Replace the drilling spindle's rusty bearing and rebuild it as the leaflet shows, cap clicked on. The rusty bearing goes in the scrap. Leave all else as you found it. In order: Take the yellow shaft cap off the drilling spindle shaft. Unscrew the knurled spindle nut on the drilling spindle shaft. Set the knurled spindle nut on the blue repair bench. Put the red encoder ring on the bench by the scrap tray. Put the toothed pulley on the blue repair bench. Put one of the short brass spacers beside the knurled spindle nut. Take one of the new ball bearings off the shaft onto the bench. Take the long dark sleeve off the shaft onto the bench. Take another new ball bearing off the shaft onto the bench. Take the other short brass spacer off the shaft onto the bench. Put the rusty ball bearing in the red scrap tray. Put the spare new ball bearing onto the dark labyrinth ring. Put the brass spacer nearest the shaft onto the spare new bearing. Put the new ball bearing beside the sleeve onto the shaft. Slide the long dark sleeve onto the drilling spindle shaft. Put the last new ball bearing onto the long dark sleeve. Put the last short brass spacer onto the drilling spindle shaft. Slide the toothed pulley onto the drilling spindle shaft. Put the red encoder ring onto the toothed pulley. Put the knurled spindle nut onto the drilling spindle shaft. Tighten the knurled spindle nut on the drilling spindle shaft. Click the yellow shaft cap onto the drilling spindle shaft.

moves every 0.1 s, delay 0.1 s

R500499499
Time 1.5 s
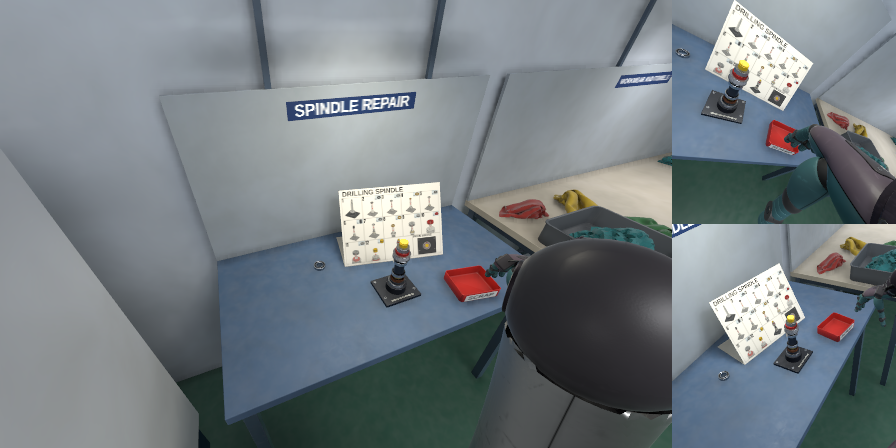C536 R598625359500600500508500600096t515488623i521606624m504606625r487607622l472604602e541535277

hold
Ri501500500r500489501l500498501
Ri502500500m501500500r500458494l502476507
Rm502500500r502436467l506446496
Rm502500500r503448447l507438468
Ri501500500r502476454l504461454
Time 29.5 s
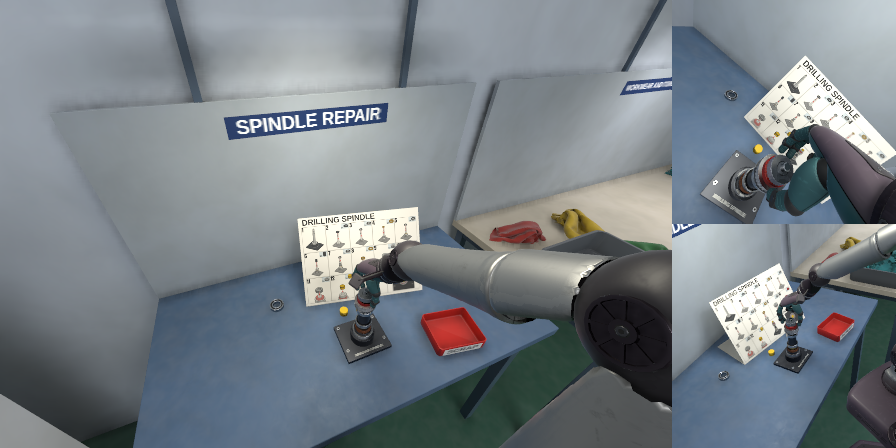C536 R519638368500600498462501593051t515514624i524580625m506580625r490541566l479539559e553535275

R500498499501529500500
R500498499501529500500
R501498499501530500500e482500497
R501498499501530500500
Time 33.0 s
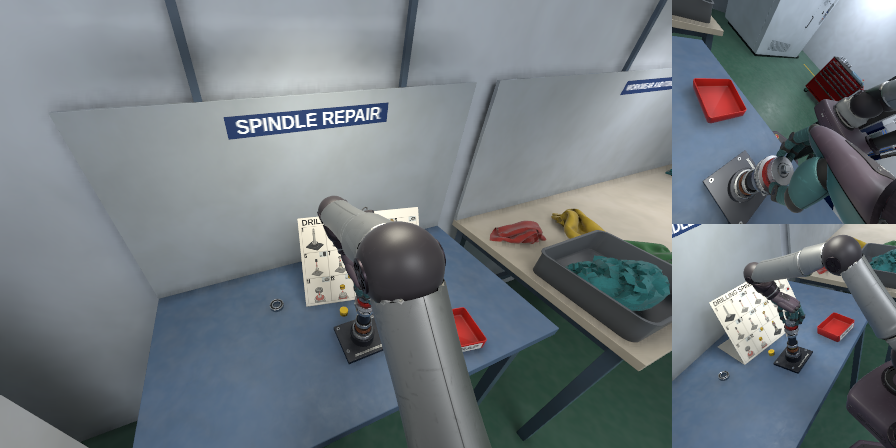C536 R520638368499600500567501426034t515521624i524570625m506571625r490541564l479539557e518553307

R501499499500487500500l501501498
R501499499500473500500t501519496i499490498m499490497r500500497l501501498
R501499499500458500500t500516496i499491498m500491497r500500497l500500498
R501499499500447500500l500500498
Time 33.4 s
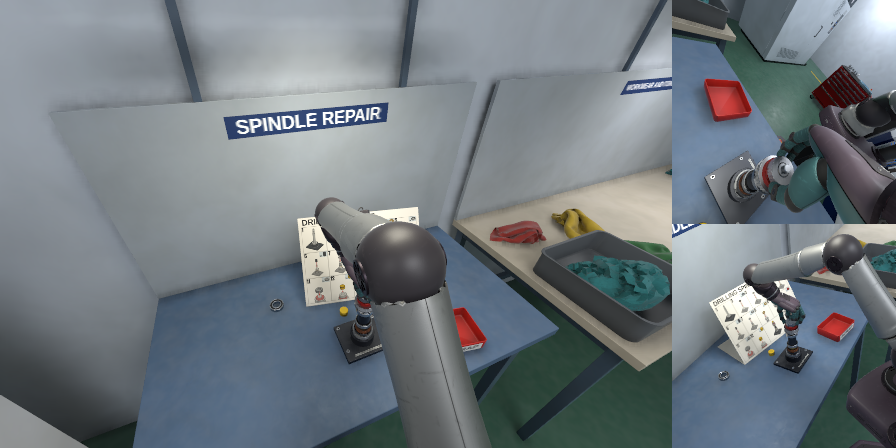C536 R520638368499600500577500436034t516522624i524570625m506571625r490541561l479540554e518551305

R501499499500440500500t500519495i499491498m500490497r500501497l500500498
R501499499500438500500t500522494i499489497m500489496l500501498
R501499498500437500500t501525493i499489497m500489496
R501499498501437500500r499501499
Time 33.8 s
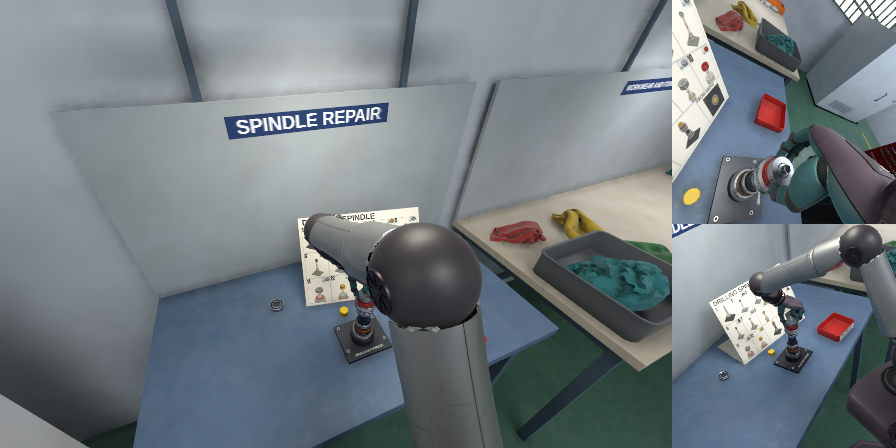C536 R520638368499600499600501490034t516521624i524570625m506570625r490541558l479540552e521543293

R501498498501437500500r499501499
R501498498501438500500
R502499498501441500500
R502499498501445500500
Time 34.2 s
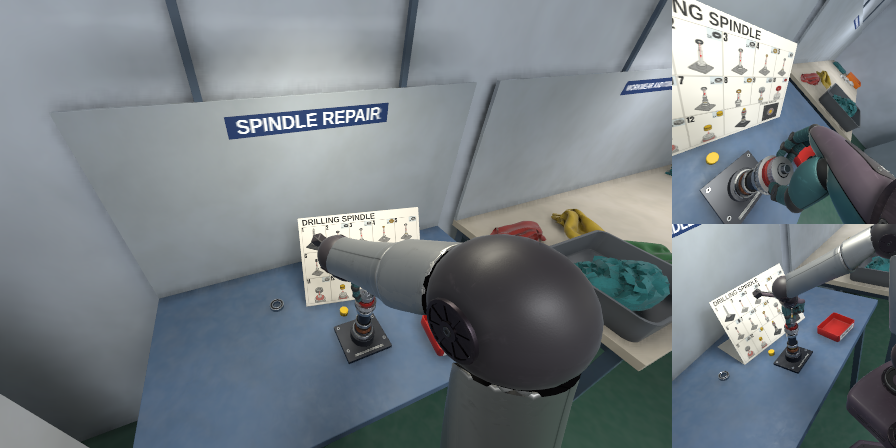C536 R519638368500600499571501571033t516521624i524569625m506570625r490542556l478541551e530536279

R502499498500452500500
R502499498500461500500
R502499499501467501500t499524493i498488497r500501499
R503499499501470501500
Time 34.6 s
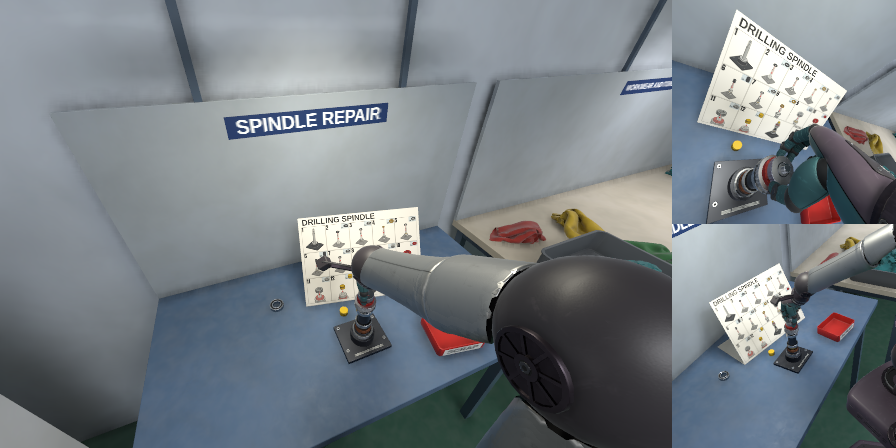C536 R519638368501600498517501599033t516522624i524570625m506571625r490542556l478541551e537534272

R503499499501471501500
R503499499500471501500
R503499499500471501500
R503499500500471501500
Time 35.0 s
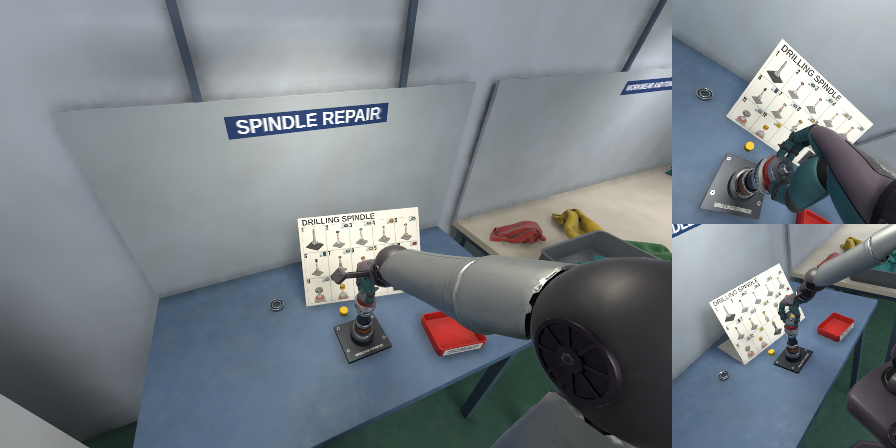C536 R519638368501600499484501599033t516522624i524570625m506571625r490543556l478541551e544534272

R503499500500468501500e542509515
R502499500500459501500
R502498500500448501500
R502498500500440502500
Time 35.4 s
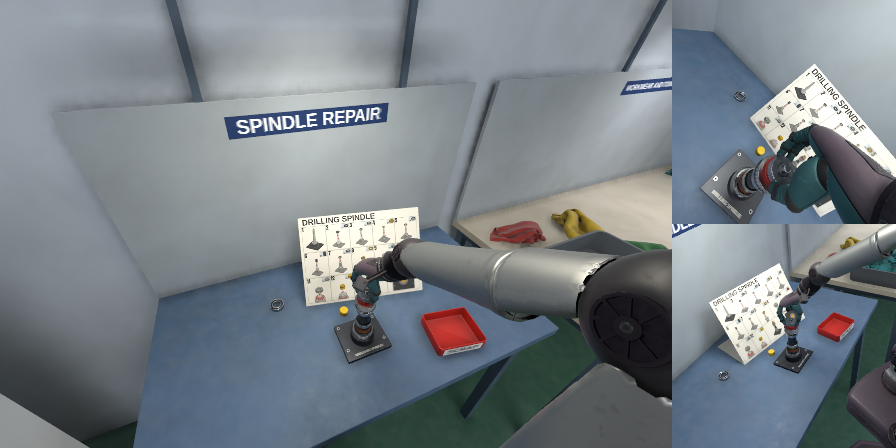C535 R519638368502600500442502581033t516522624i524570625m506571625r490543556l478541551e557537277

R503498501499437502500
R503498501499437502500
R502498501499437501500
R502498501500437501500
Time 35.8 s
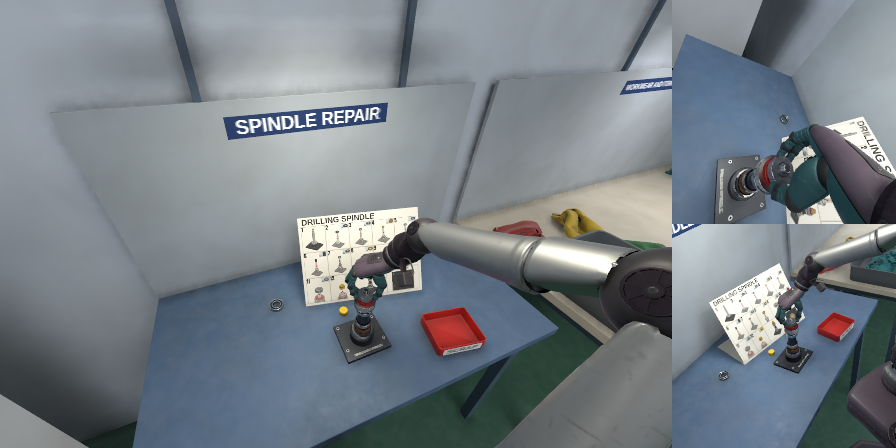C536 R519638367502600501404501528033t516522624i524570625m506571625r490543556l478541551e577549292

R502498501499437501500
R501498501499439500500
R501498501499442500500
R501498500499451500500t499523494
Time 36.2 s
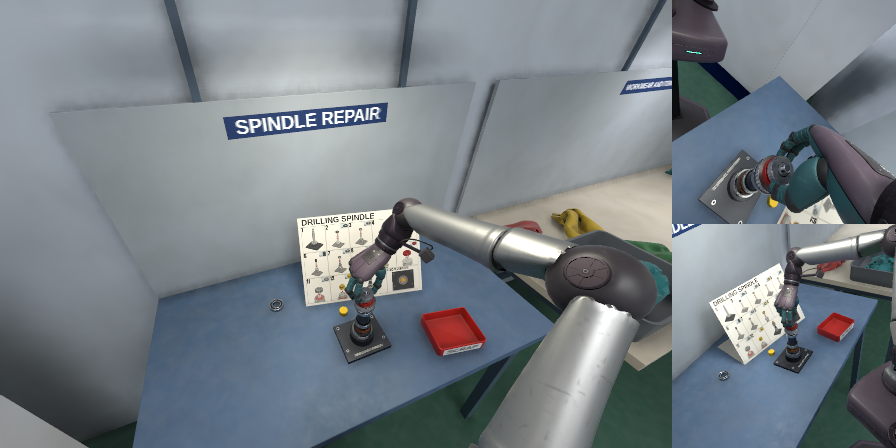C536 R519638367500600501417501444033t516522624i524570625m506571625r490543556l478541551e580564310

R501498500499461500500
R501498500499477500500
hold
R500498500500497500500
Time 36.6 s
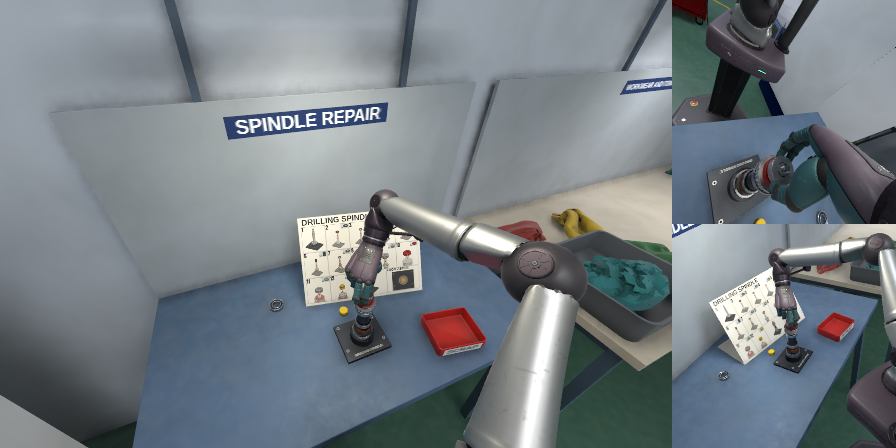C536 R519638367499600501455500411033t515522624i524570625m506571625r490543556l478541551e574570319

hold
hold
R500498500500501500500t499518496i499490498m500490497
R500498500500502500500t499506499i500497499m500497499
